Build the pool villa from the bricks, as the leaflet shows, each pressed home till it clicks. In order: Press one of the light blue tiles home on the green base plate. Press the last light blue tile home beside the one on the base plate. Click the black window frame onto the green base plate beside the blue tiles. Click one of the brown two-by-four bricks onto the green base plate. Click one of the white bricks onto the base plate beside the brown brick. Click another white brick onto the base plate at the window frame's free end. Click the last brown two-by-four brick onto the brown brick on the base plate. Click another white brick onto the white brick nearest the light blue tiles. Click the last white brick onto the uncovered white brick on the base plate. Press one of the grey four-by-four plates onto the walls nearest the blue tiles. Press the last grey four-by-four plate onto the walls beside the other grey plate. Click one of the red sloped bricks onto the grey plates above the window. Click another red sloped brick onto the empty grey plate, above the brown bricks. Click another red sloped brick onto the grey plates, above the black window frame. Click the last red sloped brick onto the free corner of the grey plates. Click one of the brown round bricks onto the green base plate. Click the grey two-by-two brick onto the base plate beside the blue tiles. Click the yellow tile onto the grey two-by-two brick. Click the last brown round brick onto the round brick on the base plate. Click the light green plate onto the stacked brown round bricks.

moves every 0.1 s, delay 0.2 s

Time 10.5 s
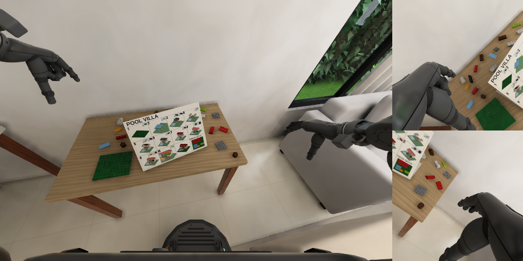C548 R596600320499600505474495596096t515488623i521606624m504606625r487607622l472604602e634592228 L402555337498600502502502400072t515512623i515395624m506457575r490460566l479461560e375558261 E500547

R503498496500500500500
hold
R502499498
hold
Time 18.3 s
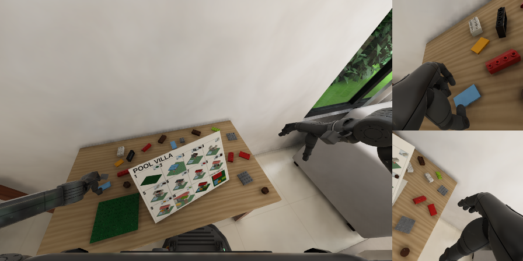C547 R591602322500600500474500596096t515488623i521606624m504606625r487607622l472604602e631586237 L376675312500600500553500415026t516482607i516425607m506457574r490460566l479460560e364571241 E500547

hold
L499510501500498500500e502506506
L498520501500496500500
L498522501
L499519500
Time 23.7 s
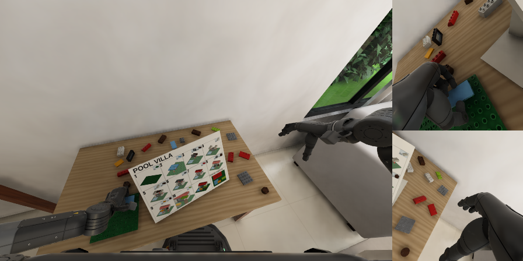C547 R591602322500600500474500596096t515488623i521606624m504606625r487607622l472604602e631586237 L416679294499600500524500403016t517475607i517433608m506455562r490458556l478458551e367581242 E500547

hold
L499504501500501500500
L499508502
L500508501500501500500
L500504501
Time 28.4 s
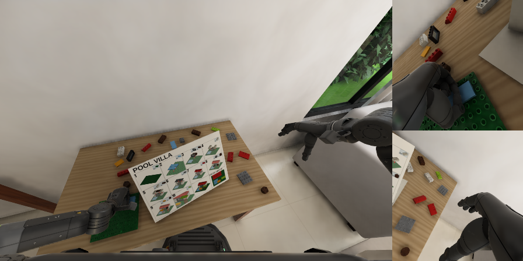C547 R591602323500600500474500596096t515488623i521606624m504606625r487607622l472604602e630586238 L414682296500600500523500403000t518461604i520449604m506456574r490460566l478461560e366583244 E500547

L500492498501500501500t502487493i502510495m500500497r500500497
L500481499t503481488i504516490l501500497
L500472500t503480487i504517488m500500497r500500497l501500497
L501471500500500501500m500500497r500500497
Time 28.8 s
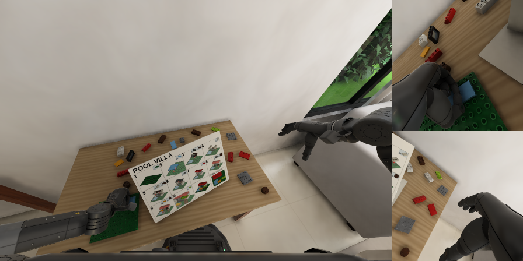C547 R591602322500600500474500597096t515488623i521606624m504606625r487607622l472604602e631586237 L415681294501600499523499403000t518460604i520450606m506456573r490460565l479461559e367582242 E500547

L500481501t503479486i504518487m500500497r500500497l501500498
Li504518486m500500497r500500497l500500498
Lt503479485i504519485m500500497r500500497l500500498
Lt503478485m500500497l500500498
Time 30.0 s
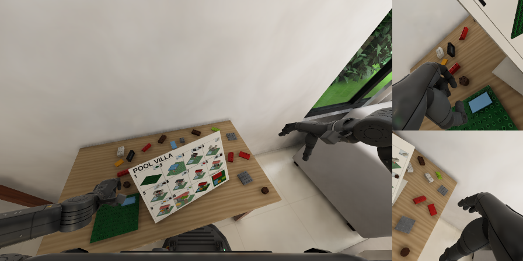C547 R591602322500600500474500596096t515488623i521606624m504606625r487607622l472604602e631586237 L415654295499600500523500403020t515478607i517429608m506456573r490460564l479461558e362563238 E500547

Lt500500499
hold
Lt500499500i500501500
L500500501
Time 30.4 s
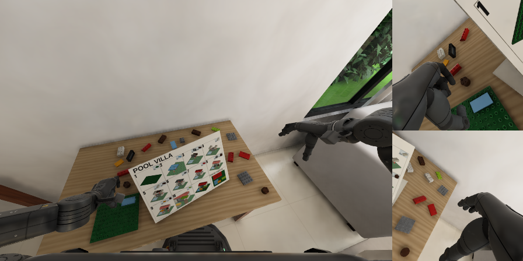C547 R591602322500600500474500596096t515488623i521606624m504606625r487607622l472604602e631586237 L415653294500600499523500403027t516482606i516424608m506456574r490460566l478461560e362562238 E500547

L499500502
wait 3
B500503498
B501512489
B504525477
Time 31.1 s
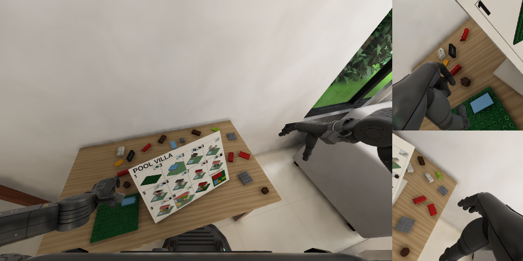C547 R591602322500600500474500596096t515488623i521606624m504606625r487607622l472604602e631586237 L415653295500600499523500403026t516482606i516424608m506456574r490460566l478461560e362562238 E500547

B506539465
B507549457
L496502501 B508556451
B509557450
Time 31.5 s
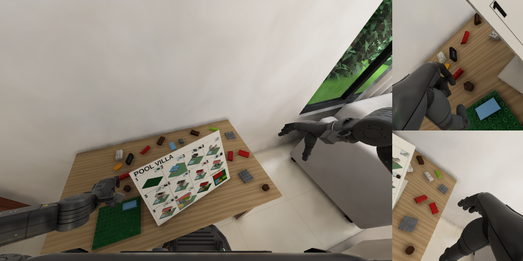C547 R590602322499600500474500596096t515488623i521606624m504606625r487607622l472604602e628586238 L413653295499600500523500403026t516482606i516424608m506456574r490460566l478461560e359562238 E500547

B508553453
B507545460
B505534469
B503521481
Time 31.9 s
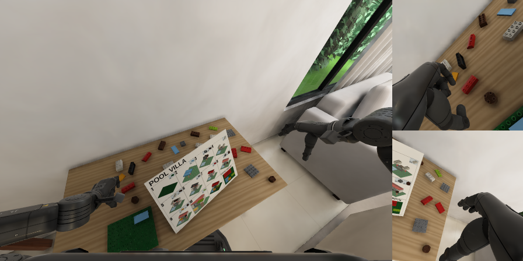C547 R592601322500600500474500597096t515488623i521606624m504606625r487607622l472604602e633586237 L416654295500600499523499403026t516482606i516424608m506456574r490460566l478461560e364563238 E500547

B501508493
hold
hold
hold
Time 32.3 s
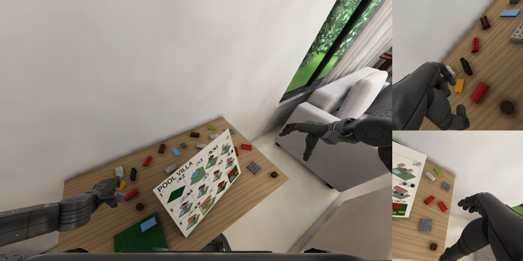C547 R593602322500600500474500597096t515488623i521606624m504606625r487607622l472604602e633587236 L416653294500600499523499403026t516482606i516424608m506456574r490460566l478461560e364563238 E500547

hold
hold
hold
hold
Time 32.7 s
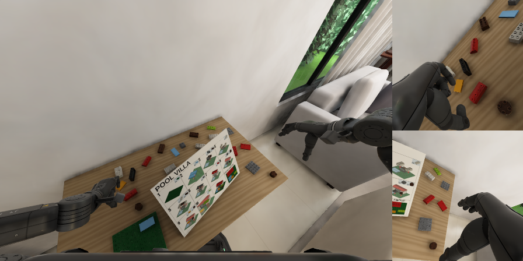C547 R591602322500600500474500597096t515488623i521606624m504606625r487607622l472604602e630586237 L415653295499600499523500403026t516482606i516424608m506456574r490460566l478461560e362563238 E500547

hold
L504492505500502500500
L508486511500505500500
L516492524500510500500
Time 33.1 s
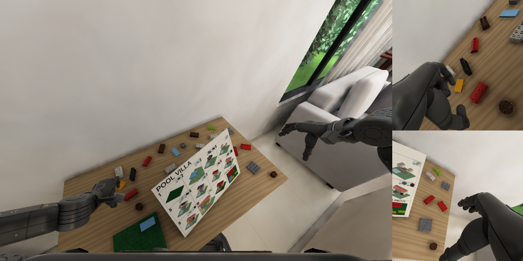C547 R591602322500600500474500596096t515488623i521606624m504606625r487607622l472604602e631586237 L415653294500600499523500403026t516482606i516424608m506456574r490460566l478461560e362563238 E500547

L524502535500515500500
L528507541500517500500
L529509542500518500500
L528509541500518500500
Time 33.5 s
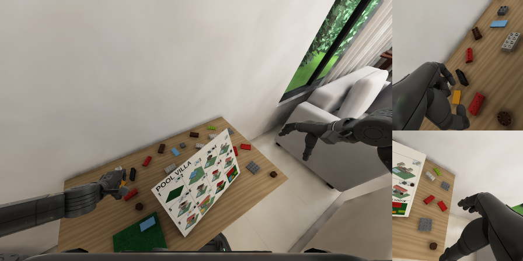C547 R591602322500600500474500596096t515488623i521606624m504606625r487607622l472604602e631586237 L421651303499600499510500400026t516482606i516424608m506456574r490460566l478461560e363568241 E500547

L528509540500518500500
L528510541501518499500
L528510540501518499500e518518534
L528510540501518500500
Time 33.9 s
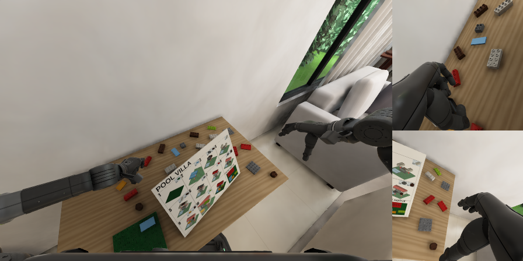C547 R591602322500600500474500596096t515488623i521606624m504606625r487607622l472604602e631586236 L433655320499600499484499401026t516482606i516424608m506456574r490460566l478461560e368581252 E500547

L528509541500518500500
L528509540500518500500
L528509540501518500500
L527509540501518500500
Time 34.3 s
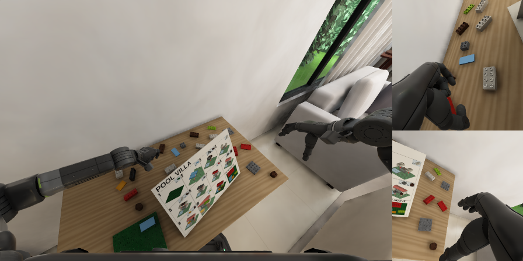C547 R591602322500600500474500596096t515488623i521606624m504606625r487607622l472604602e631586236 L445659337500600499459499409026t516482606i516424608m506456574r490460566l478461560e377588267 E500547

L527509540501518500500
L527511539500517499500
L525514536500516499500
L519517528501513500500
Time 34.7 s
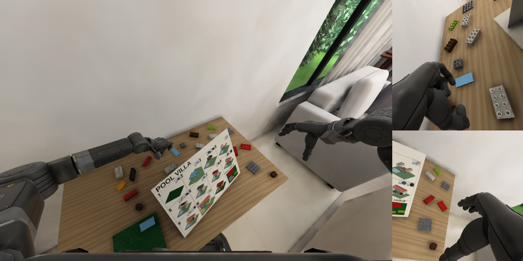C547 R591602322500600500474500596096t515488623i521606624m504606625r487607622l472604602e631586236 L457663354499600500436499423026t516482606i516424608m506456574r490460566l478461560e389590283 E500547

L512519519501509500500
L505518509501504500500
L501514502
L498508499
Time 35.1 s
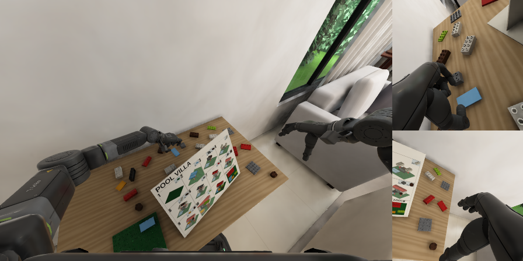C548 R591602322500600500474500596096t515488623i521606624m504606625r487607622l472604602e631586236 L466670366500600499423500436026t516482606i516424608m506456574r490460566l478461560e404594293 E500547

L498502499
hold
hold
hold
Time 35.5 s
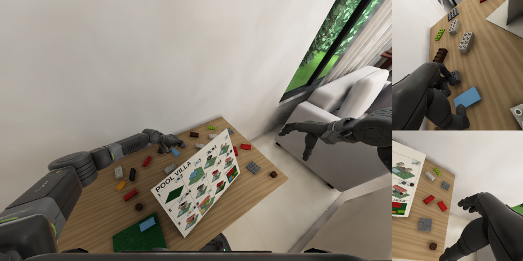C547 R591602322500600500474500596096t515488623i521606624m504606625r487607622l472604602e631586236 L466674367500600500422500437026t516482606i516424608m506456574r490460566l478461560e407596294 E500547

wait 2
L498498498
hold
L499499499500501500500
hold
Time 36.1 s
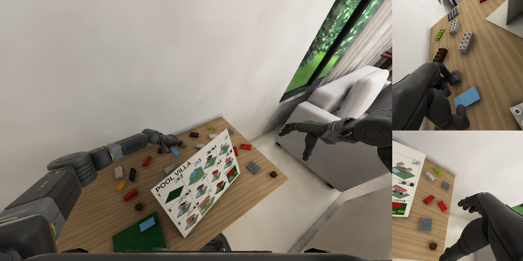C548 R591602322500600500474500596096t515488623i521606624m504606625r487607622l472604602e631586236 L466674367500600500423500437026t516482606i516424608m506456574r490460566l478461560e407596293 E500547

hold
L499509500
L499519501
L499521501
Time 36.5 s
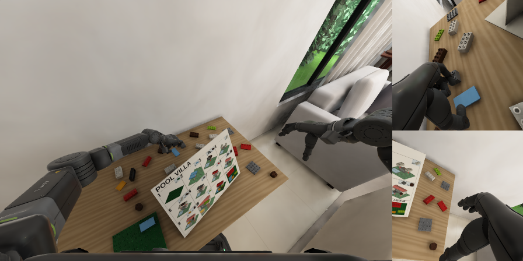C547 R591602322500600500474500596096t515488623i521606624m504606625r487607622l472604602e631586236 L466675367500600500422500438026t516482606i516424608m506456574r490460566l478461560e407596293 E500547

L500516500
L499512499
L499508499
L499503500
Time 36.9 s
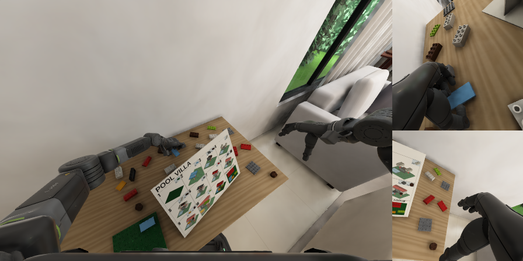C548 R591602322500600500474500596096t515488623i521606624m504606625r487607622l472604602e631586236 L466683367500600500422500438026t516482606i516424608m506456574r490460566l478461560e411600293 E500547

hold
hold
hold
Lt501495500i501505500
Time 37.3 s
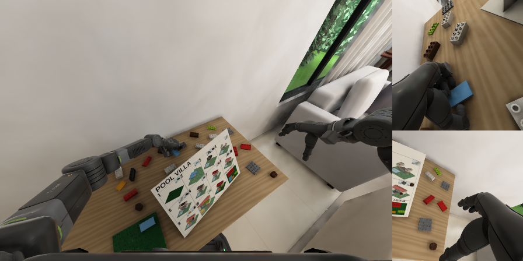C547 R591602322500600500474500596096t515488623i521606624m504606625r487607622l472604602e631586236 L466684367500600500422500438026t516482606i516425608m506456574r490460566l478461560e413602293 E500547

hold
Lt500496500i500505500
Li501505500
Li501505500
Lt500498500i500505500
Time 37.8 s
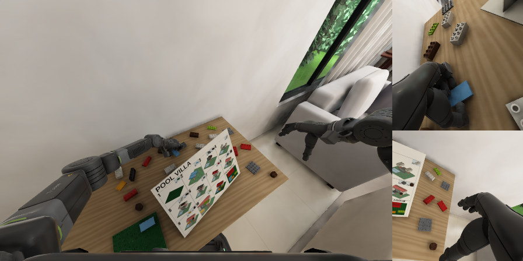C547 R591602322500600500474500596096t515488623i521606624m504606625r487607622l472604602e631586236 L466684367500600500422500438019t517477606i517430608m506456574r490460566l478461560e413602293 E500547

Li500501500
Lt500497499i500504498m500500499r500500499l501500499
Lt501493497i502508496m500500497r500500497l501500497
Lt501489496i502511494
Lt501490496m500500497r500500497l501500497
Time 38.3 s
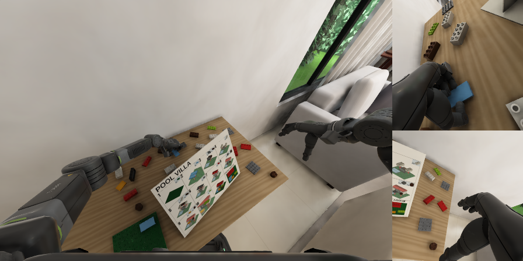C547 R591602322500600500474500596096t515488623i521606624m504606625r487607622l472604602e631586236 L466684367500600500422500438016t517476607i517433608m506456573r490460566l479461559e413602293 E500547

Lt501488496i502513494m500500497r500500497l501500497
Lm500500497r500500497
Lm500500497r500500497l500500498
Lm500500497r500500497l500500498
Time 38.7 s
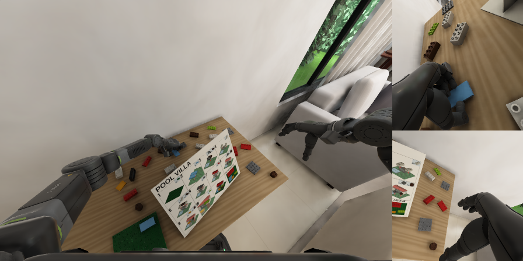C547 R591602322500600500474500596096t515488623i521606624m504606625r487607622l472604602e631586236 L466684367500600500422500438015t517475607i517433608m506456569r490460561l480461555e413602293 E500547

L499498500
L499495500t500488495m500500497r500499498l500499498
L499491500
L499487499e492491503
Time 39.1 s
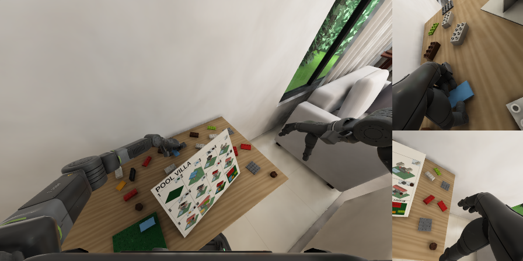C547 R591602322500600500474500596096t515488623i521606624m504606625r487607622l472604602e631586236 L466684367500600500422500438015t518475607i517434608m507456566r491460558l479461553e413602293 E500547

L499485499m500499498r499499499l500499499
L499484499
L499484499
L499485500r500499499l500499499
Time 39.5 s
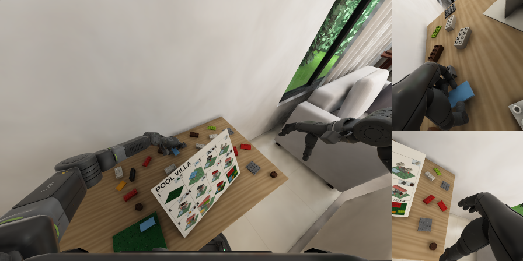C547 R591602322500600500474500596096t515488623i521606624m504606625r487607622l472604602e631586236 L466679367500600500422500438016t517475607i517433608m507455563r490459557l479460552e410599294 E500547

L499485499
L499484499
L499484500
L500485500
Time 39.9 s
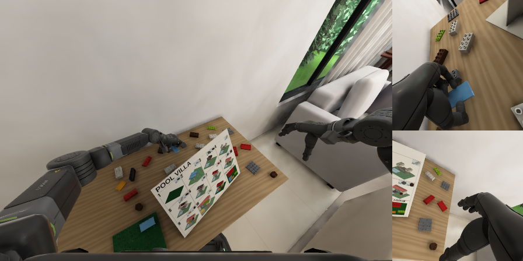C548 R591602322500600500474500596096t515488623i521606624m504606625r487607622l472604602e631586236 L466673367500600500422500437016t517475607i517433608m507455563r490458556l478459551e406596294 E500547

L499485499
L499487499
L499489500
L500492500
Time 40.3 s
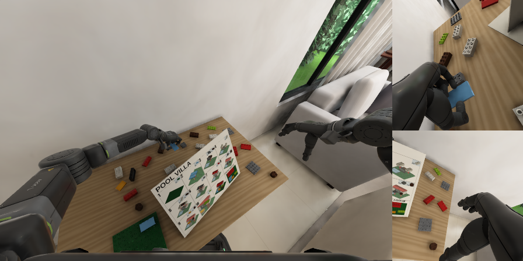C547 R591602322500600500474500596096t515488623i521606624m504606625r487607622l472604602e631586236 L466667367500600500422500437016t517475607i517433608m507455563r490458556l478459551e404593294 E500547

L499495499
hold
hold
hold
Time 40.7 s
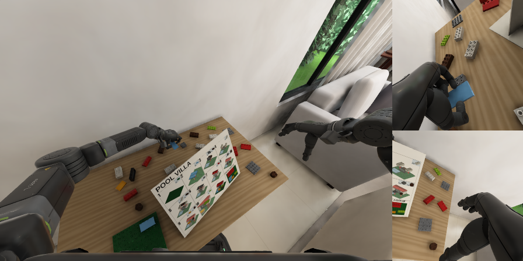C547 R591602322500600500474500596096t515488623i521606624m504606625r487607622l472604602e631586236 L466664367500600500422500437016t517475607i517433608m507455563r490458556l478459551e403591294 E500547

B500499503
B501498510
L500499500 B503496522
B504493534
B506491545
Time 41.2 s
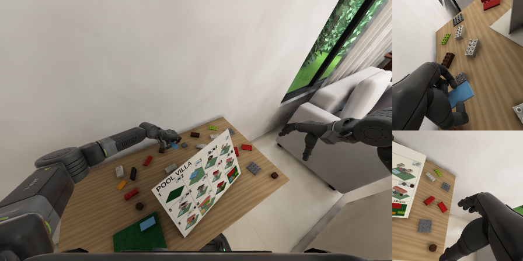C547 R591602322500600500474500596096t515488623i521606624m504606625r487607622l472604602e631586235 L466664367500600500422500438016t517475607i517433608m507455563r490458556l478459551e403591295 E500547

B507489554
B508487563
B509486571
B510486574
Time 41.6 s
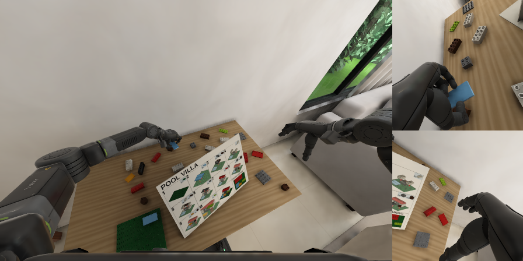C547 R591602322500600500474500596096t515488623i521606624m504606625r487607622l472604602e630586233 L466664367500600500422500438016t517475607i517433608m507455563r490458556l478459551e404591296 E500547

B510485577
B510484580
B510484579
B510485578
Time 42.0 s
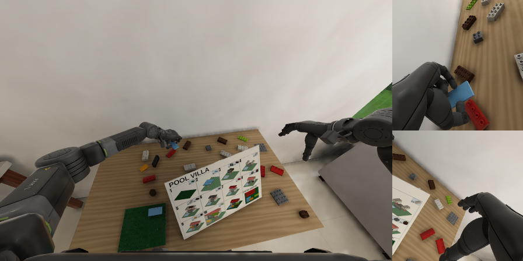C547 R591602322500600500474500596096t515488623i521606624m504606625r487607622l472604602e630586232 L466664367500600500422500437016t517475607i517433608m507455563r490458556l478459551e404591297 E500547

B510486574
B509487568
Lt499488494i502513495r500499500 B508487562
B507489554
